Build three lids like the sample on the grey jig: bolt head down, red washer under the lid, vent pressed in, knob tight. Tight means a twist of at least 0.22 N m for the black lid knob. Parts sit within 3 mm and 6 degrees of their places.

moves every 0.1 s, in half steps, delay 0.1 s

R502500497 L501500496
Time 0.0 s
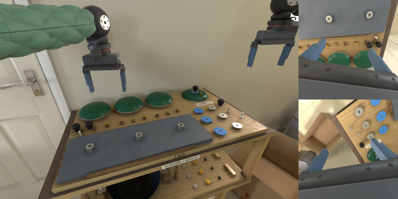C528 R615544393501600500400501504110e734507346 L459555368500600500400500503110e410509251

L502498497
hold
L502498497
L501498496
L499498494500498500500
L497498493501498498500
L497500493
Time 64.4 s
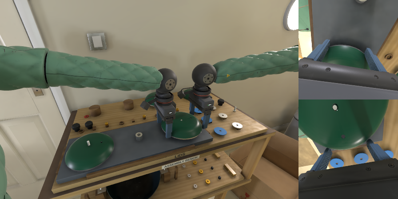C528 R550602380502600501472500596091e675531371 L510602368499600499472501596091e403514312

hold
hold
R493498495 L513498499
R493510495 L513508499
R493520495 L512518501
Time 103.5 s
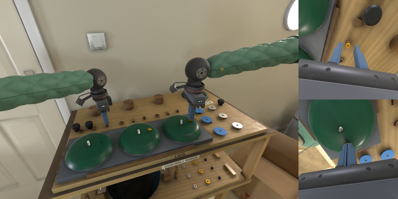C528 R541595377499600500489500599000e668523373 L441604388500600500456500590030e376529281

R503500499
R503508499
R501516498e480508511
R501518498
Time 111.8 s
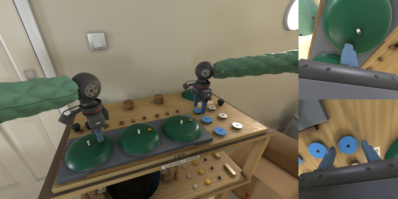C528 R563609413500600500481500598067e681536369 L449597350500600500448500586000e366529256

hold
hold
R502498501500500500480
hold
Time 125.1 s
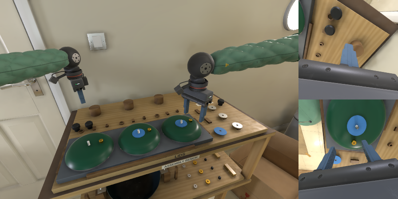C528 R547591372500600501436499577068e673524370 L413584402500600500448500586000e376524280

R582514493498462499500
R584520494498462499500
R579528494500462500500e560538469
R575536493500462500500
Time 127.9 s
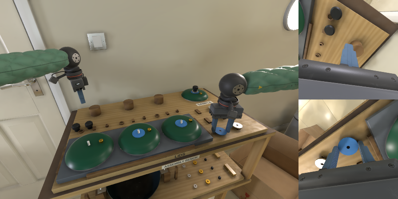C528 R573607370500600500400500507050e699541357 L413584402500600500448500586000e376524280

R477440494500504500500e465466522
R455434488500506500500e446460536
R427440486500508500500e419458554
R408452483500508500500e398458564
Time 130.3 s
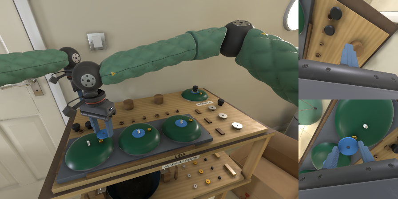C528 R448589349500600500407500538050e571516378 L413584402500600500448500586000e377524280

R437514489502506501500
R460516492
R481510496
hold
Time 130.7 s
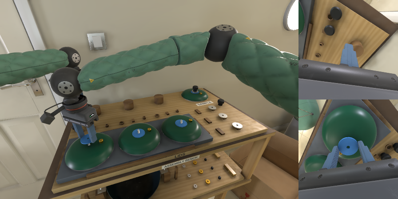C528 R438593347500600500408500540050e561518375 L413584402500600500448500586000e377524280

hold
R504498498
hold
R503504499
R503508499
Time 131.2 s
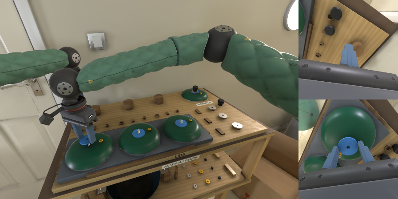C528 R438593347500600501408500540050e561518375 L413584402500600500448500586000e377524280

R504510498
R502510497
R502508497
R501508498
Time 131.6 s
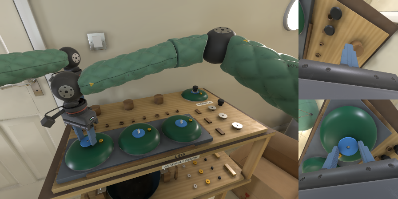C528 R438595347500600501408500540050e560520376 L413584402500600500448500586000e377524280

hold
hold
hold
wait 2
R504508498
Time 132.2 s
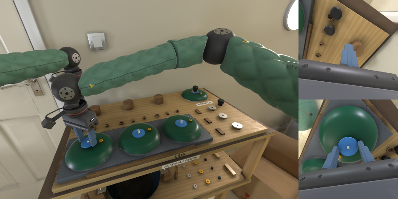C528 R438596347500600501408500540050e560520376 L413584402500600500448500586000e377524280

R504516498
R503516499
R501508498500500500515
hold
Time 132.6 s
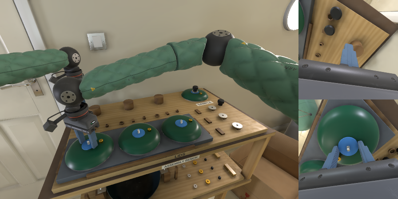C528 R438599347500600500408500540050e560522376 L413584402500600500448500586000e377524280

hold
hold
R504496498
R507478500
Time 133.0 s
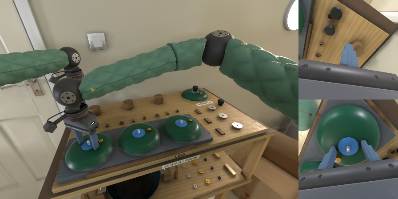C528 R438599347500600501408500540065e560522376 L413584402500600500448500586000e377524280

R516458501500502500500
R537446506500504500500e524484504
R563448511499504502492e547482513
R591454519500504500500
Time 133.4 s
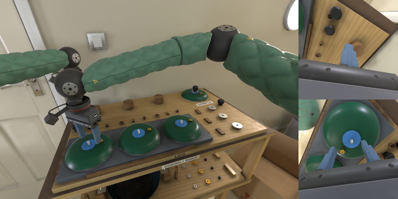C528 R447589349500600500409499542063e568516377 L413584402500600500448500586000e377523280

R607468520500504500500
R615480523500506500500
R613488522498506499500e595504521
R613494522498506499500e595506517
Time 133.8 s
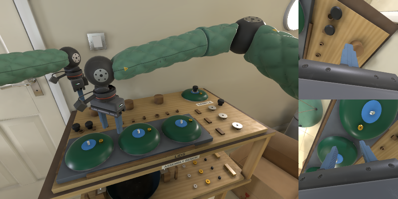C528 R468586353499600500411499545057e591512381 L413584402500600500448500586000e377523280

R613498522e599510514
R617502524501504498500
R615502523501506498500
R616504521500506500500
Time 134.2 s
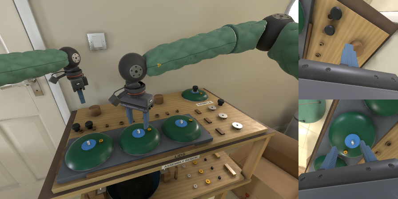C528 R491586358500600501412499548057e615513383 L413584402500600500448500586000e376524280

R616504521498506499500e605520499
R618504522e602518492
R613504522501504498500e604520489
R618506522500506500500e606526483
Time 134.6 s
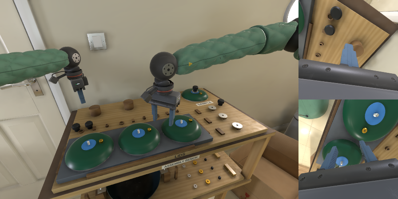C528 R515587362500600500414500551057e640515380 L413584402500600500448500586000e376524280

R613504522500506500500e604528479
R613504522500506500500e600530474
R617504524e602532468
R615504523499504497500e599534466
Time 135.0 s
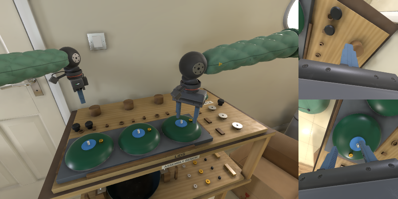C528 R539589367499600500416499555057e665520373 L413584402500600500448500586000e376524280

R616504521499506497500e600536460
R616506521500506500500e600538452
R613508522500506500500e595540449
R615514523e591544446
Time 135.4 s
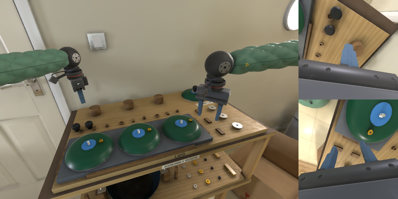C528 R562590371499600500418500558057e689527361 L413584402500600500448500586000e376524280

R615518523501504498500e586546442
R613524522501506498500e579546440
R609532521500506500500e569548441
R595542517500504500500e561546447
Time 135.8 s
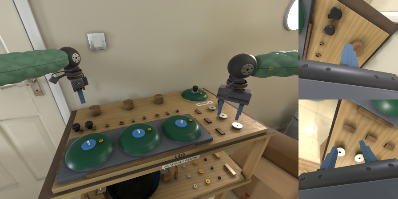C528 R588596377499600500421500561057e709537345 L413584402500600500448500586000e376524280

R580550514500504500500
R552550509
R524542504501502498500
R509526501
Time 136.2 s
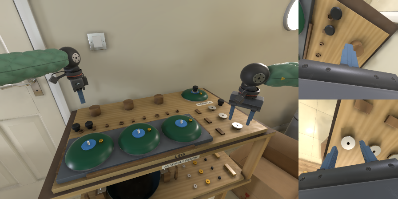C528 R597605378500600500422500562057e717545337 L413584402500600500448500586000e376524279

hold
hold
hold
R499506497
R497514498
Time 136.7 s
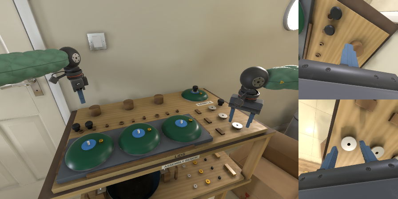C528 R597607378500600500422500563057e717545337 L413584402500600500448500586000e376524280

R497514498
R501508498
hold
hold
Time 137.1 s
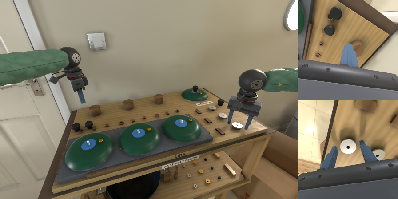C528 R596609378500600500422500563057e717546338 L413584402500600500448500586000e376524280

R501500498500500500480
hold
hold
hold
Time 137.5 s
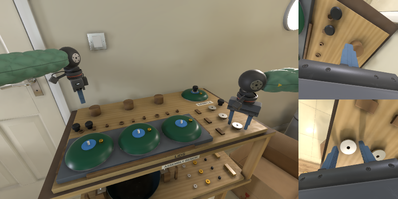C528 R596609378500600500422500563041e717546338 L413584402500600500448500586000e376524280

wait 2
R501494498500500500495
R498478499
R491460499
R469450496e464468538
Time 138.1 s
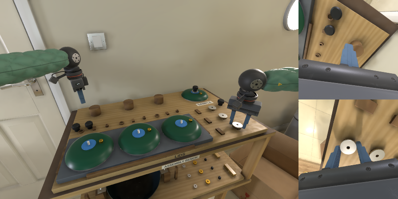C528 R596607378500600500422500563041e716545339 L413584402500600500448500586000e376524280

R446448494e444456556
R421450492e423448573
R405458491e410450582
R396468492e398454585
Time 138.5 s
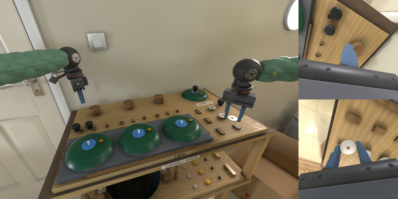C528 R582597377501600500422500563041e704535350 L413584402500600500448500586000e376524280

R395476491e393460582
R393480490e388464579
R395482491e385468572
R393486490e383474568
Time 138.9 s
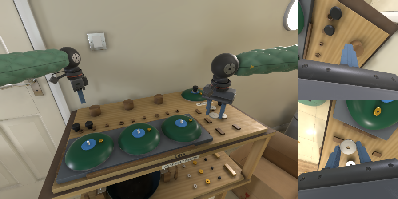C528 R557591376501600500422501563041e683526365 L413584402500600500448500586000e376524280

R393490490e381474561
R403494489e389482553
R412498491e396488545
R437508493
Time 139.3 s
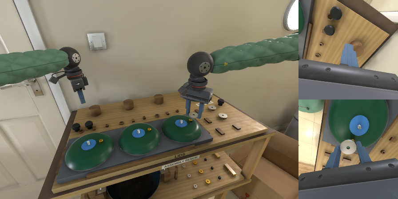C528 R538590374501600500422501563041e662520374 L413584402500600500448500586000e376524280

R459514496
R484512499
R497504498
hold
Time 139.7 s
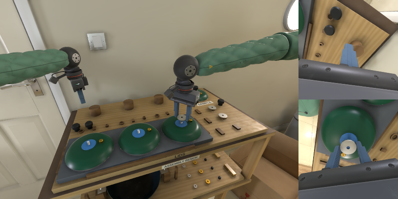C528 R530593374501600500422500563041e656521377 L413584402500600500448500586000e376524280

R501498498499500502500
hold
R503502499
R501508498
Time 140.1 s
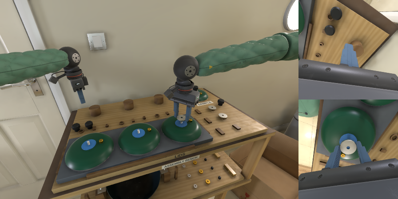C528 R530593374500600500422500563041e656521377 L413584402500600500448500586000e376524279

R501510498
R502510497
R504510498
R503508499
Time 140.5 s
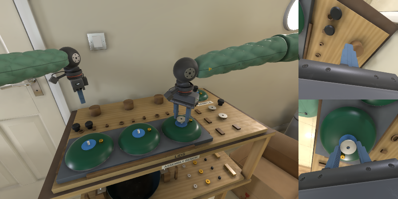C528 R530595374500600500422500563041e656523378 L413584402500600500448500586000e376524280

R503504499
hold
hold
hold
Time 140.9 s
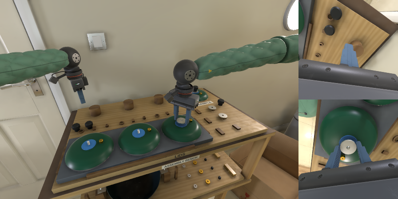C528 R530596374500600500422500563041e656523378 L413584402500600500448500586000e376524280

R501504498
R501510498
R503512499
R503508499500500500514
hold
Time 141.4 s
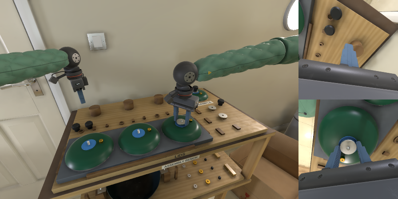C528 R530598374500600500422500563041e656524378 L413584402500600500448500586000e376524280

hold
hold
R504496498
R509482501
R518466505502502501500e506490495
